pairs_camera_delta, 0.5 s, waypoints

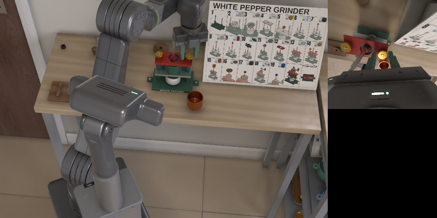R 87 -190 1656, -1 60 80, 98 -17 14, 36. Base. Camera 1372, 1 -59 -80

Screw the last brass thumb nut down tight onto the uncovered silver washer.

position x=+0 y=+1 z=+0 rotation rx=+0.8 ry=-37.5 rz=-50.6 | base forward=+0 left=+0 turn_left=+0.0
